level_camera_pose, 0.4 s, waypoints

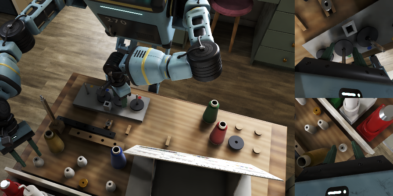R -400 889 382, 34 86 -37, -74 0 -67, 48. L -111 919 651, -1 100 1, -56 -2 83, 57. Base. Camera 966, 0 81 58, 100 0 0
R400722346534586463426500433048 L472730413499600501444498583057 B500500500

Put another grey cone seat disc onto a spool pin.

R400722346534587463425500433048 L472731413499600501444499583047
